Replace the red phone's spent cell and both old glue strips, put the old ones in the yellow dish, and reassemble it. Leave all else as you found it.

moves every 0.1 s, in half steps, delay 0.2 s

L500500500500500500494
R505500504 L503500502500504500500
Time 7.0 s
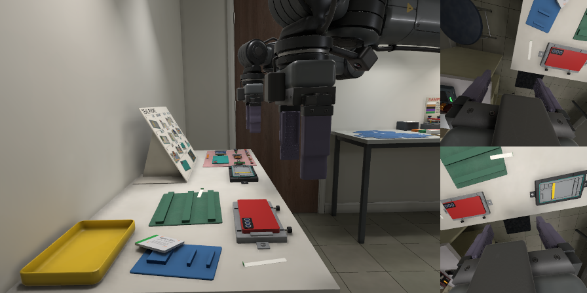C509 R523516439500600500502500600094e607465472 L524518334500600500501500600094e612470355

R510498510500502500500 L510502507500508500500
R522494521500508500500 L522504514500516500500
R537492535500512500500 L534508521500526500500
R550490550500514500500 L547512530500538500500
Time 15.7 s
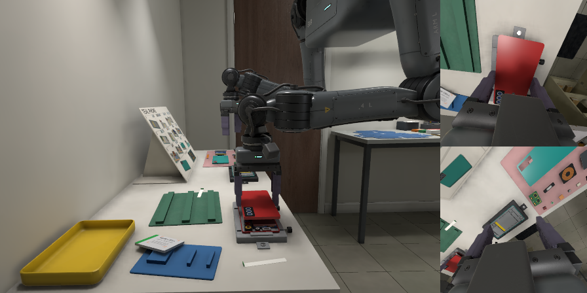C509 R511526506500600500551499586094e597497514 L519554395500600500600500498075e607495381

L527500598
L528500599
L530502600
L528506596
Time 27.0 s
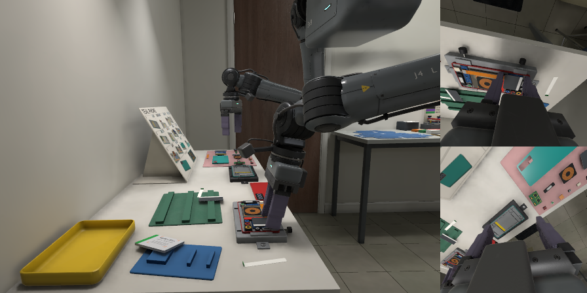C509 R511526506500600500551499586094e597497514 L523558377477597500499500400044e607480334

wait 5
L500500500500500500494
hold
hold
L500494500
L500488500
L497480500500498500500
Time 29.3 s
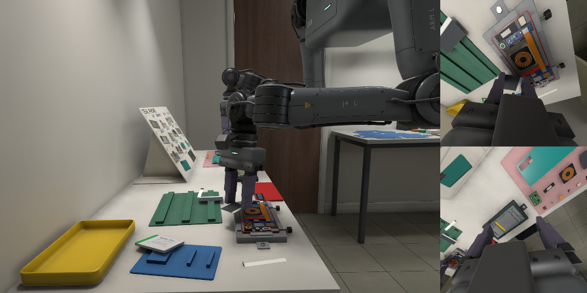C509 R511526506500600501551499586094e597497514 L504553388492599487581499441037e589497370

L458504526495436504500
L463514522493446502500
L471522516493460502500
L483528510498476503500
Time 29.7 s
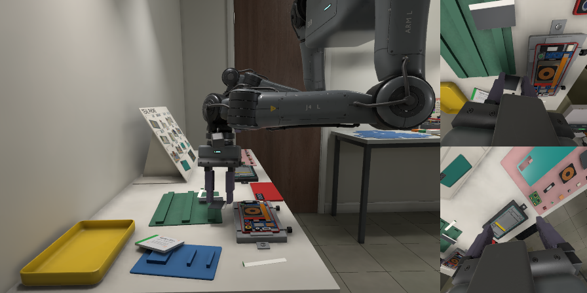C509 R511526506500600501551499586094e597497514 L494553394498598480599499486037e575498371

L494528505499488502500
L499522502
L499516502500500500510
L500508500502500501508
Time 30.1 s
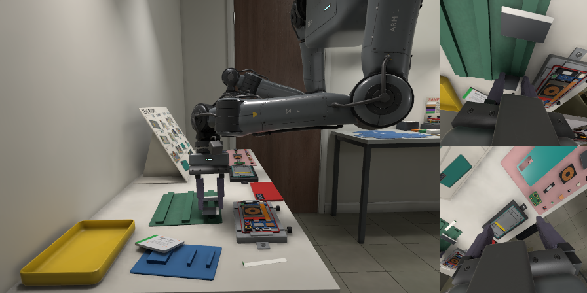C509 R511526506500600501551499586094e597497514 L491559396501597477600500503037e570497370

hold
hold
hold
hold
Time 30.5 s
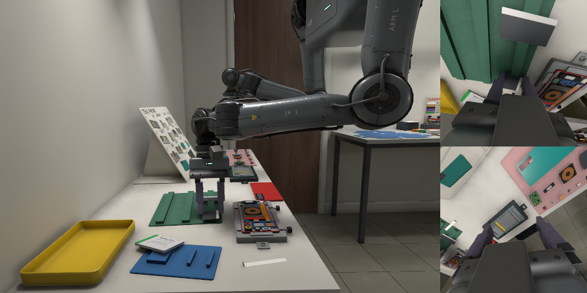C509 R511526506500600500551499586094e597497514 L491561396501597478600500503047e571497370

hold
hold
L500490500
L503478500500500500470
L513470492503500500500
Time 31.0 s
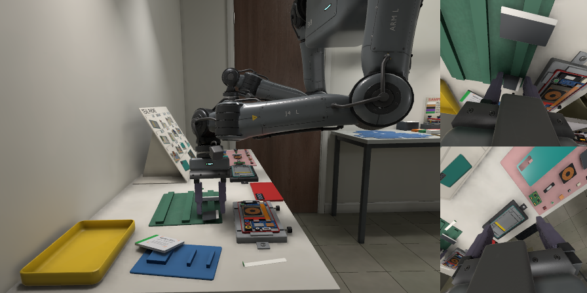C509 R511526506500600500551499586094e597497514 L491561396501597478600500503045e571497370

L530468483503502500500
L554474468506502499500
L575484454510502500500
L587494448513504500500
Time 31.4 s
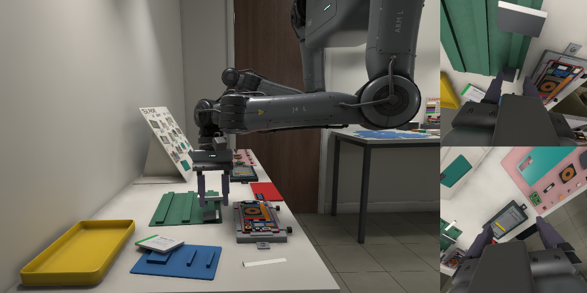C509 R511526506500600500551500586094e597497514 L495554393500598480600500502044e581498371

L588500446511504498500
L576504452510502500500
L562508461507502500500
L541512476504502501500
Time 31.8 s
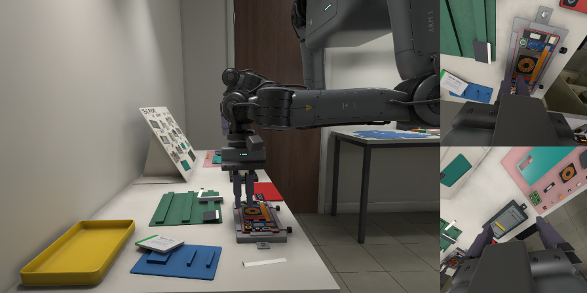C509 R511526506500600500551500586094e597497514 L514553382500599489600500500015e604495376

L521514488
L506508495
L501504498
hold
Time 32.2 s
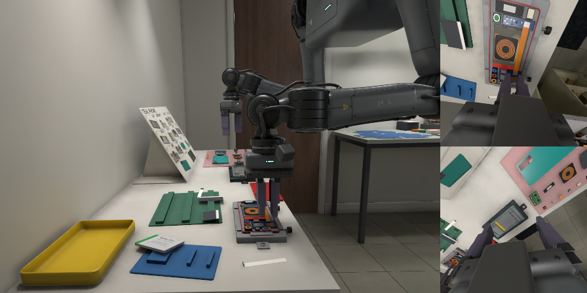C509 R511526506500600500551500586094e597497514 L522555377500600492600500499015e610493377

hold
L500506500501500498500
L502514501
L502516501
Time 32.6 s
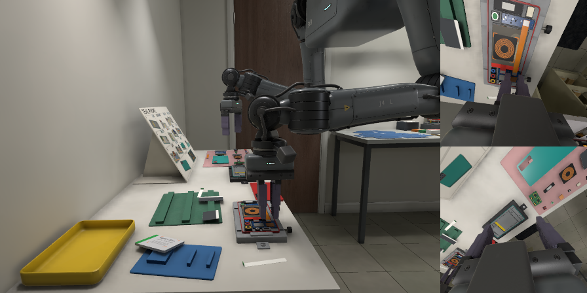C509 R511526506500600500551499586094e597497514 L522556377500600492600500499015e610494377

L501514498
L501508498
hold
L500502500500500500494
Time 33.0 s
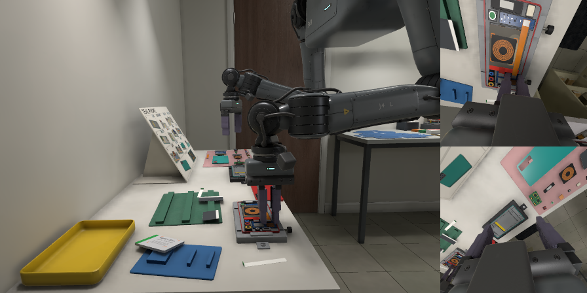C509 R511526506500600500551499586094e597497514 L522559377500600492600500499015e610493375

hold
hold
hold
hold
hold
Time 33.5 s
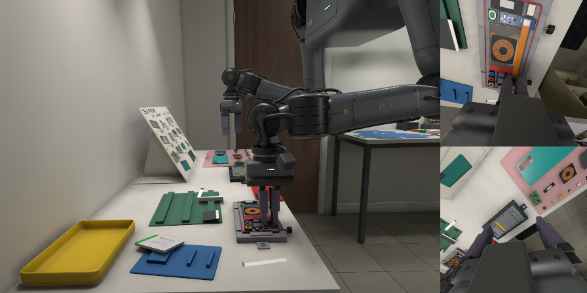C509 R511526506500600500551499586094e597497514 L522559377500600492600500499010e610493375

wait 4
Le507496490
hold
hold
L499502502506500499500
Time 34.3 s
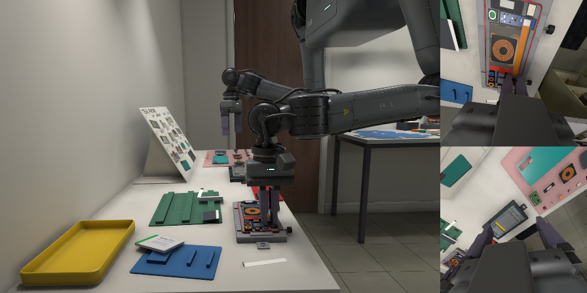C509 R511526506500600500551500586094e597497514 L522559377500600492600500499010e611493374

L500502500510500500500
L500502500512500501500e503500555
L500502500510500500500
L500502500510500500500
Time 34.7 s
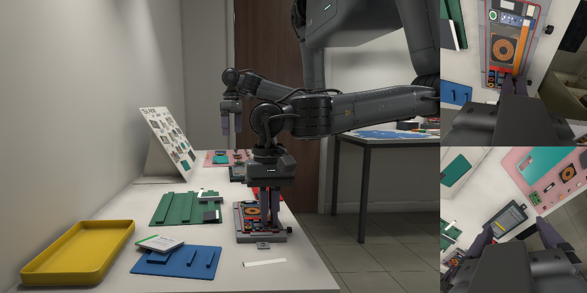C509 R511526506500600500551499586094e597497514 L522559377500600498600500499010e611493383

L500502500508500499500
L500502500507500500500
L502502501507500500500
L502500501
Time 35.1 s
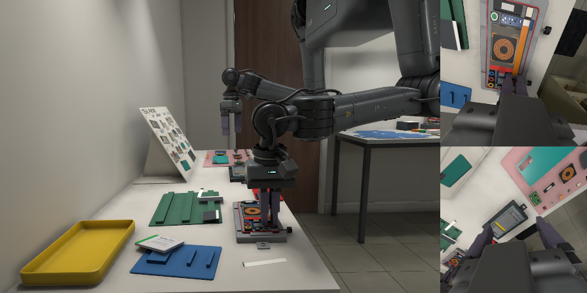C509 R511526506500600500551500586094e597497514 L522558377500600504600500498010e609493392

L502496501
L500488500497500500500
L498482499493500500500
L500488500e512500471
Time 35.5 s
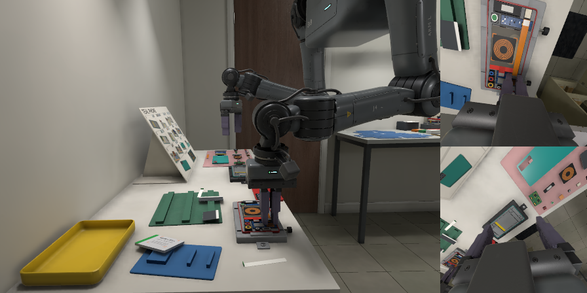C509 R511526506500600501551499586094e597497514 L522557377500600505600500499010e609493394

L500496500
hold
hold
L494494501
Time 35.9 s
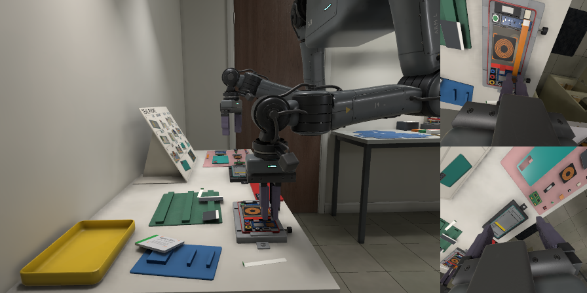C509 R511526506500600500551499586094e597497514 L522556377500600503600500498010e611493391

L486486502
L467484508
L446486512500498500500
L426492515
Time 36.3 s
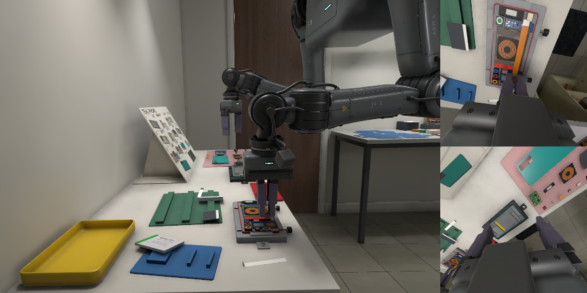C509 R511526506500600500551499586094e597497514 L519553378500600503600500499010e607494390

L414496518500498500500
L407498520
L406500522499498502500
L406502519499496502500
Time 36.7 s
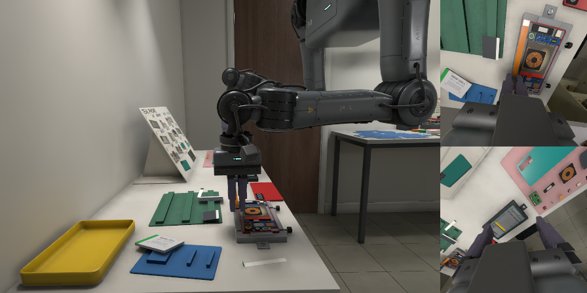C509 R511526506500600501551499586094e597497514 L501552382501600503600499500010e590498387

L411508518
L422518517500498500500
L440526513
L467530508
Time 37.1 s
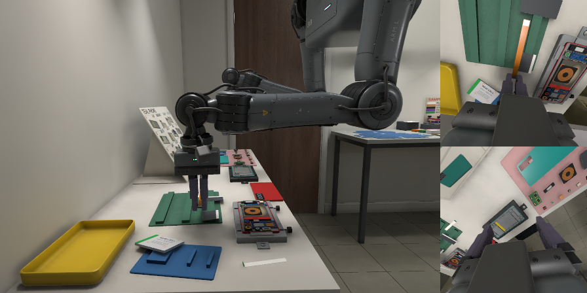C509 R511526506500600501551499586094e597497514 L481554386500600502600500502010e571498384

L488528503
L496522502
L499514502500500500506
L500508500
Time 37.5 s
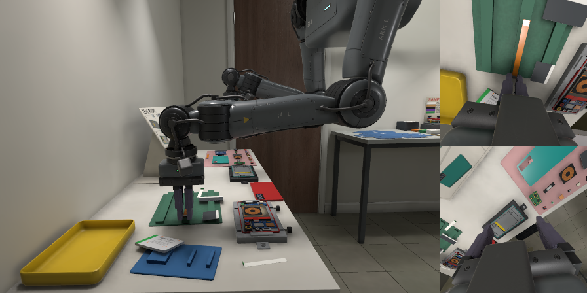C509 R511526506500600501551499586094e597497514 L476560387500600502600499503010e566497383

hold
hold
hold
hold
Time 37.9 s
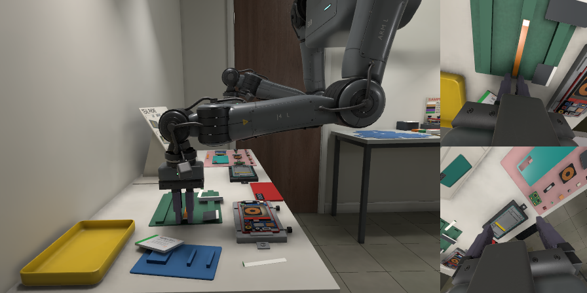C509 R511526506500600500551499586094e597497514 L476561387501600502600499503016e566497383

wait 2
L500492500
L503482500500500500540
L512470501500500500540
L525466506500500500540
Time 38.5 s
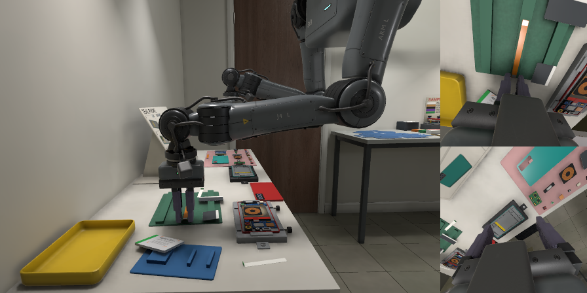C509 R511526506500600500551500586094e597497514 L476559387500600502600500503016e566497383

L549472512499502502540
L572482514499502502540
L588490516498502499535
L594496518498502499500
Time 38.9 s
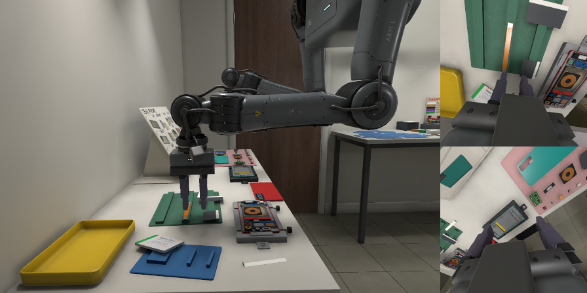C509 R511526506500600500551500586094e597497514 L487553389499600502600501502044e577498384

L593500520498504499500
L590504517
L576508515500502500500
L562512511500502500500
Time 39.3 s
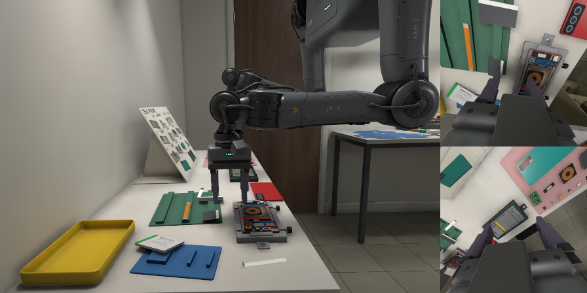C509 R511526506500600500551499586094e597497514 L507553393500600500600500500064e597497382

L540514507
L520512503
L506508502
hold
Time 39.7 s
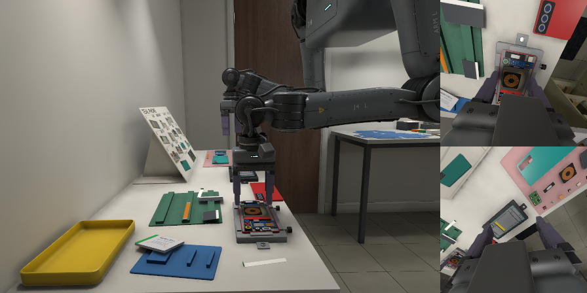C509 R511526506500600500551499586094e597497514 L517555395500600500600500499065e606495379

hold
L500500500
hold
L500506500
L500514500498502499500
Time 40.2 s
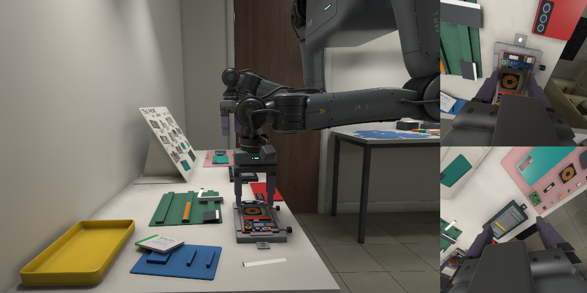C509 R511526506500600500551499586094e597497514 L517556395500600500600500499065e606495379

L500516500
L500512500
L500508500
hold
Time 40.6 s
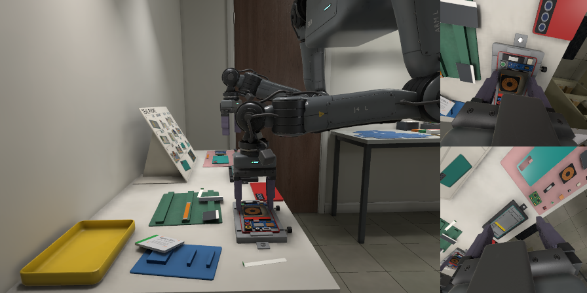C509 R511526506500600500551499586094e597497514 L517559395501600500600499498065e605495378

hold
L500500500500500500490
hold
hold
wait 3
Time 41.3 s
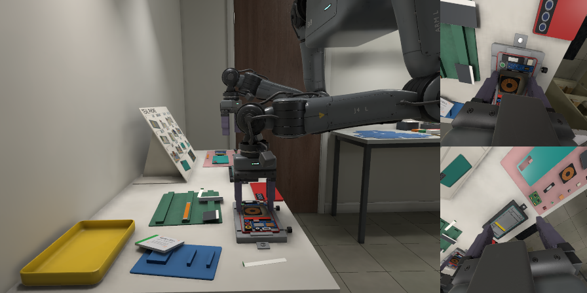C509 R511526506500600500551499586094e597497514 L517559395500600500600500498062e605495378

hold
L500500500500500500497
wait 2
L498496499509500502500
L500492497516500499500
L501492498511500498500
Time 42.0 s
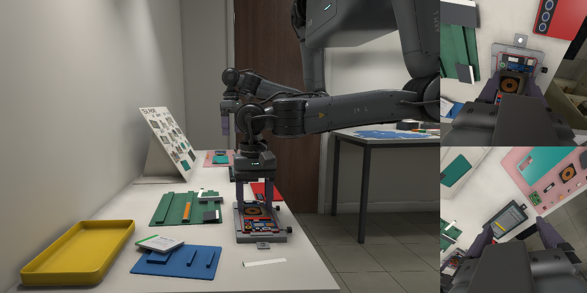C509 R511526506500600500551500586094e597497514 L517559395500600502600500498058e606495381

L500496497503498500500
L498502499492500501500
L498506499484500501500
L500504497487500500500
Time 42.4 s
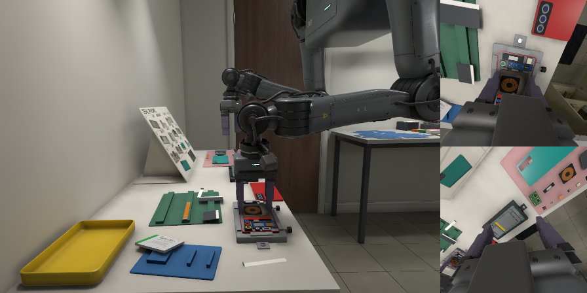C509 R511526506500600501551499586094e597497514 L517559395500600506600500498057e606495385

hold
hold
hold
hold
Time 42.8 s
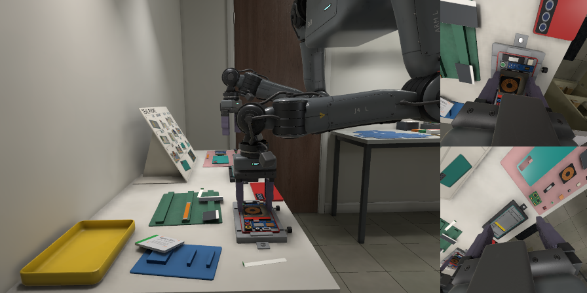C509 R511526506500600500551499586094e597497514 L517559395500600501600500498057e605495379

L501500498
hold
hold
L502502497498500499506
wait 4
L498500499
L498496499
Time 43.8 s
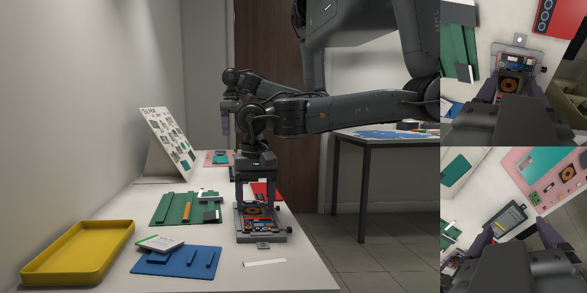C509 R511526506500600500551499586094e597497514 L517559395500600500600500498063e605495378

L498490499
L496490492
L492496481500498500500
L490502480500496500483
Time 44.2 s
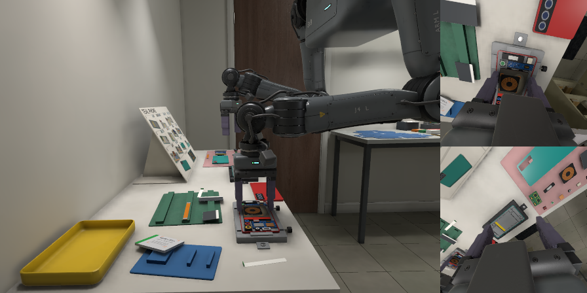C509 R511526506500600500551499586094e597497514 L517558394501600500600499498063e605495379

L494506488
L500506497
L500504500
hold
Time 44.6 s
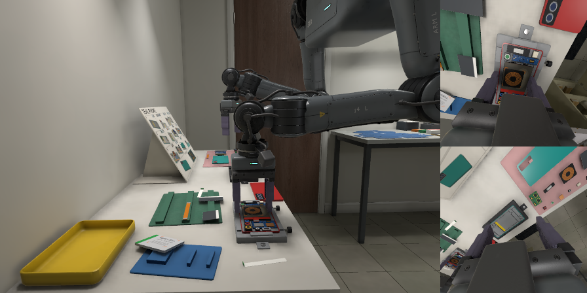C509 R511526506500600500551500586094e597497514 L516558391501600500600499500063e604495380

L500502500500500500492
hold
hold
hold
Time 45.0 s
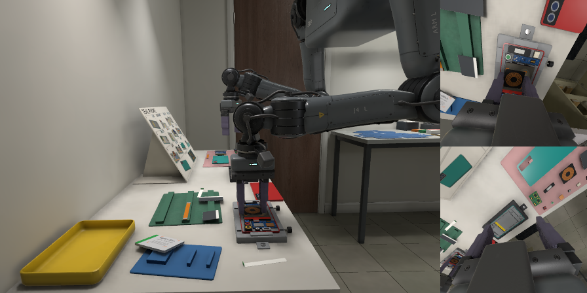C509 R511526506500600500551500586094e597497514 L515558391501600500600499500040e604495380

L502494501
L500484503
L490478507
L476476515
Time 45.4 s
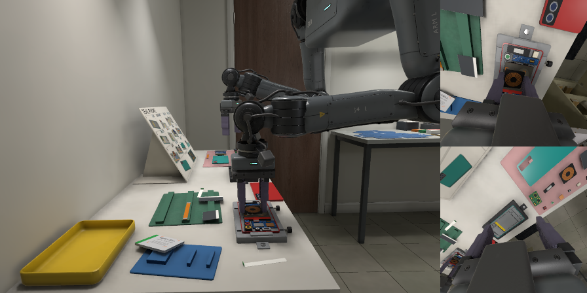C509 R511526506500600500551499586094e597497514 L516557391500600500600500500040e604495380

L454480528
L437490540500498500500
L427498547500496500500
L426502549500496500500
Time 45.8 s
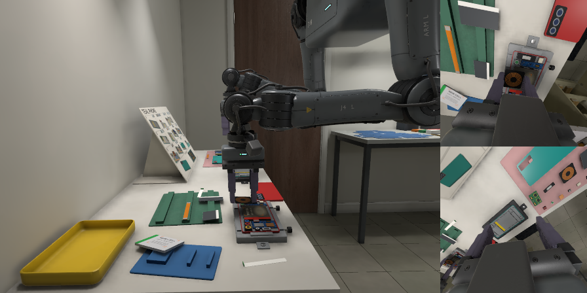C509 R511526506500600501551499586094e597497514 L506553397501600500600499500040e595497381

L435512543
L450522533
L474524518502498501500
L490520507
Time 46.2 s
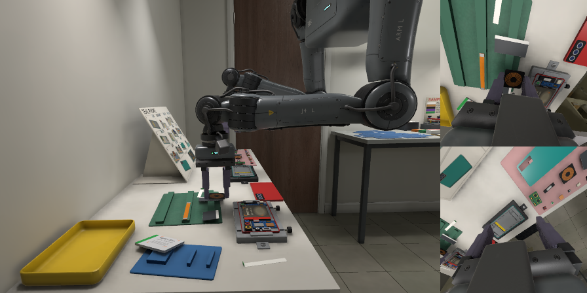C509 R511526506500600501551499586094e597497514 L492556406501600500600499502040e579498383

L499512502
hold
hold
hold
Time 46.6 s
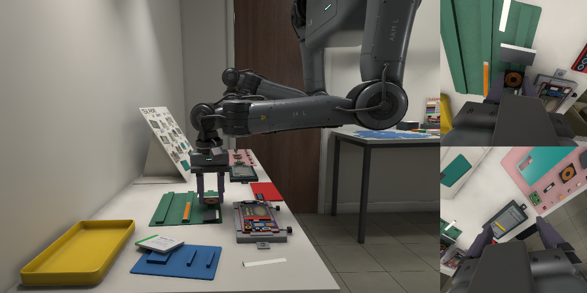C509 R511526506500600500551499586094e597497514 L491558407500600500600500503040e578498383

L500508503
L499514504
L499514504
L499512502499498502506
L500508500
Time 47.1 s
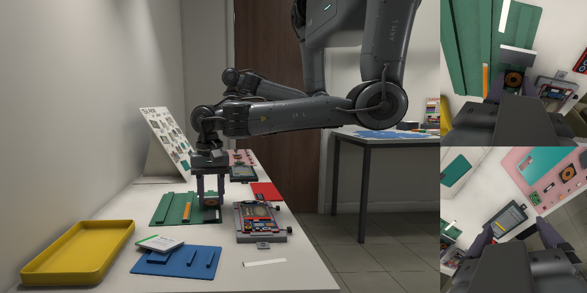C509 R511526506500600500551499586094e597497514 L491560408500600500600500503040e577498383

L501502498500500500500
hold
hold
hold
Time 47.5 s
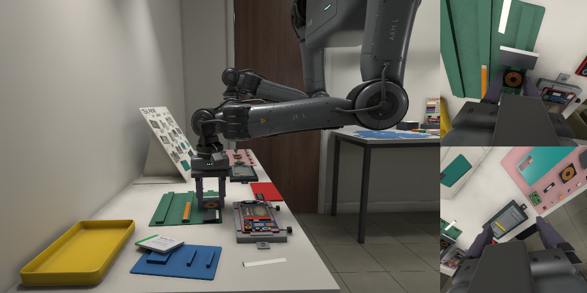C509 R511526506500600500551499586094e597497514 L491562408500600500600500504046e577498382

L500492500
L503482500500500500519
L508470496
L520462490500502500500
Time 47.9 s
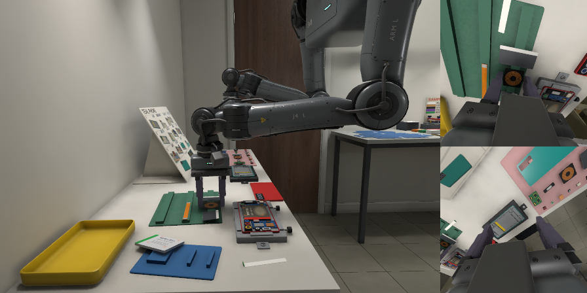C509 R511526506500600500551499586094e597497514 L491560408500600500600500504046e578498382

L540468480500504500500
L562480471
L576492462498504499500
L580498460498506499500
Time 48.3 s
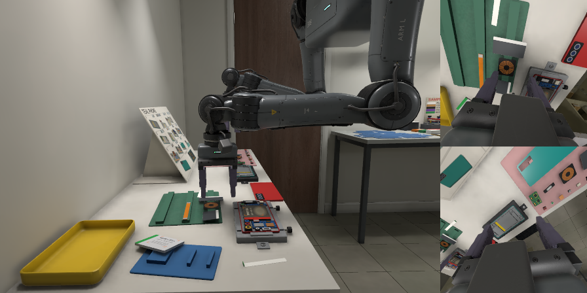C509 R511526506500600500551500586094e597497514 L497553404499600500600501502065e583498382

L569506465
L556512472501502498500
L535514484500502500500
L516514492500502500500
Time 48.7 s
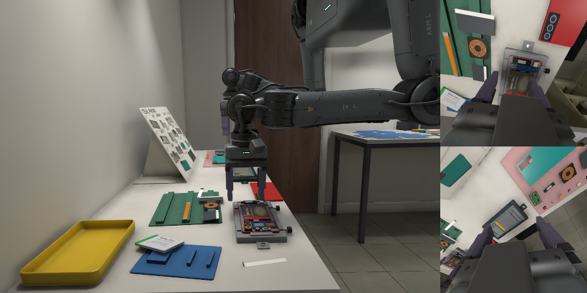C509 R511526506500600500551500586094e597497514 L515554396500600500600500499065e603496380

L505508496
hold
hold
hold
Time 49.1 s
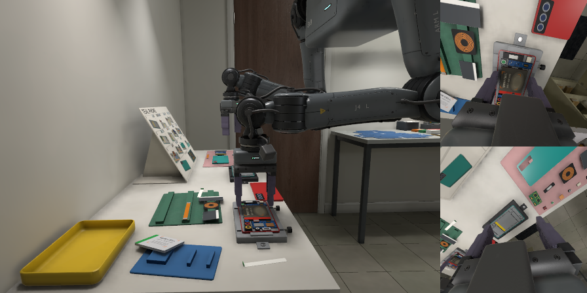C509 R511526506500600500551499586094e597497514 L517556395500600500600500498065e606495379

L498508499
L498514499
L500516500
L500514500
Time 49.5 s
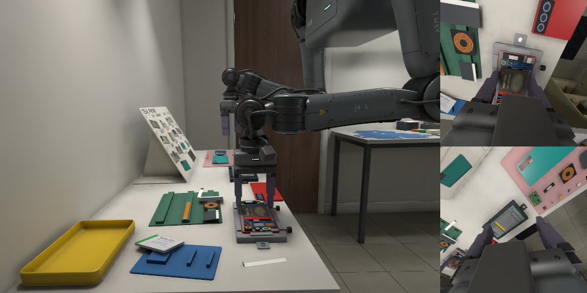C509 R511526506500600500551499586094e597497514 L517557395500600500600500498065e605495378

L500508500
hold
L500500500500500500490
hold
hold
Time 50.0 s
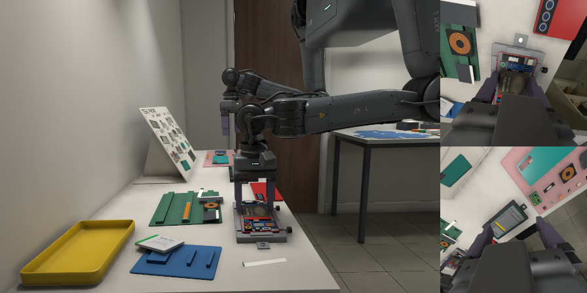C509 R511526506500600500551499586094e597497514 L517559395500600500600500498065e605495378

hold
hold
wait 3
L498496499510500500500
L500492500516500499500
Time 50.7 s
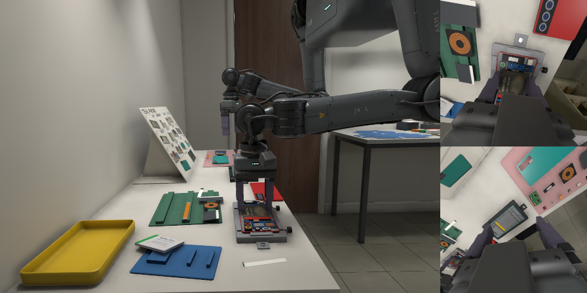C509 R511526506500600500551499586094e597497514 L517559395500600500600500498057e605495378

L501494506510500500500
L500498510504500501500
L499500514
L501498518503500500500
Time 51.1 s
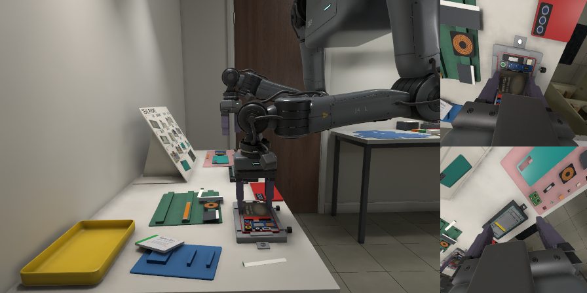C509 R511526506500600500551500586094e597497514 L517558395500600508600500498057e606495388

L500490513
L498480503
L485478494
L467480490
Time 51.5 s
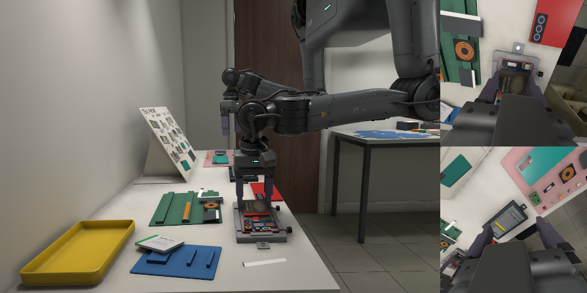C509 R511526506500600500551499586094e597497514 L517556398500600509600500498057e606494390

L441484485497500500500e448514493
L420490477
L404494471496500502500
L397498470496500502500
